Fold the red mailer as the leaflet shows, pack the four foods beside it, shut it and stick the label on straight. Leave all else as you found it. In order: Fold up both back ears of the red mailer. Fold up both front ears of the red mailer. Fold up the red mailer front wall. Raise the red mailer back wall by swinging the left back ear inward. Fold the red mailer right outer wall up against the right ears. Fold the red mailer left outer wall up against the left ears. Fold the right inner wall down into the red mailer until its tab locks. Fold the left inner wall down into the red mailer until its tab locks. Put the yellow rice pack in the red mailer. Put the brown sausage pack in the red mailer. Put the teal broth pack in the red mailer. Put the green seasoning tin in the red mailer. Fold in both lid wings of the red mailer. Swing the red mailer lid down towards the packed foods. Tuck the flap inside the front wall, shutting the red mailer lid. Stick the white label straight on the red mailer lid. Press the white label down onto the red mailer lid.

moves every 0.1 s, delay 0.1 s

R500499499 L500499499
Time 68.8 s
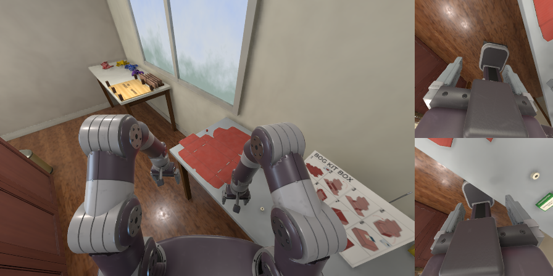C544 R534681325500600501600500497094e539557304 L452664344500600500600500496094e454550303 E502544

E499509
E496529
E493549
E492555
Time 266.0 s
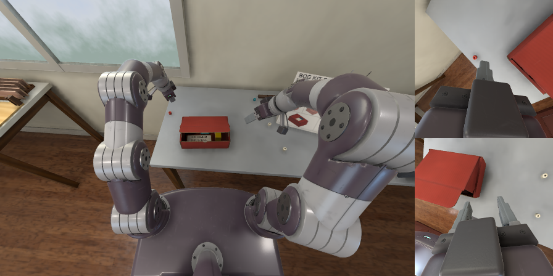C557 R553624354474590535591510541060e553536276 L454639403508594532552523418000e452558320 E500557

R521523503506496480500
R522522506508494477500
R520519510511491475500
R514513514515486475500e498502508
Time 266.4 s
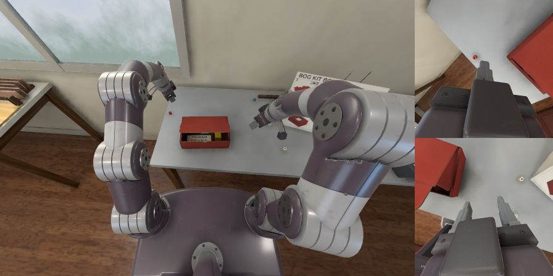C557 R560632356496591542587482546060e552537277 L454639403508594532552523418000e452558320 E500557

R506507518519481476500e498501510 Le500500501
R496501521522475478500e499503510
R484497520523470482500e501506510
R471493516522466488500e503506510
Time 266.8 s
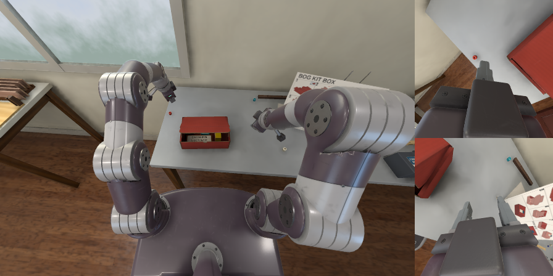C557 R560635366505572570553439559060e552540282 L454639402508594532552523418000e452559320 E500557

R464491509520464493500e507505513 Le500501501
R464491500518464497500
R466492492515465501500
R467493482513465504500
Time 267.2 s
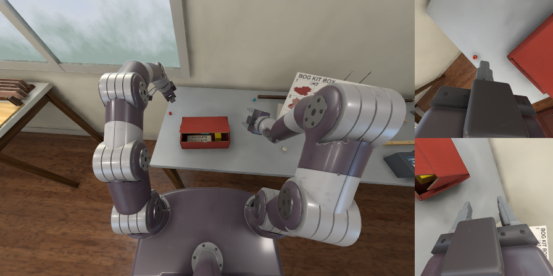C557 R546632367470552580518421558060e555542287 L454640403508594532552523418000e452559320 E500557

R467493472510466507500
R468493463507468509500
R472492458505470511500
R477491455503473512500
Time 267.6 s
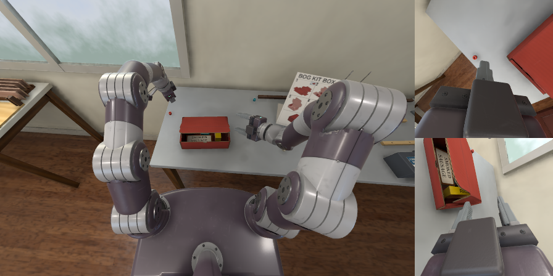C557 R534630355436540566502416554060e560544290 L454640402508594532552523418000e452559320 E500557

R482489456502476512500
R486489460500480512500
R490490465499484510500
R494492473500488508500
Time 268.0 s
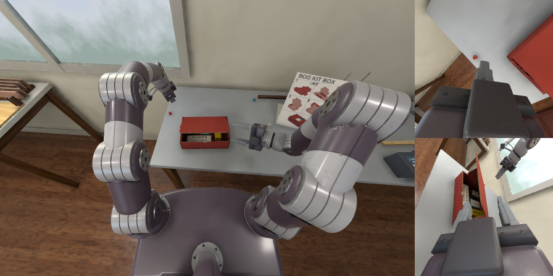C557 R527625337412526541499415553060e566546292 L454640403508594532552523418000e452559320 E500557

R497494482500491505500
R498496491500495503500
R499498496
hold
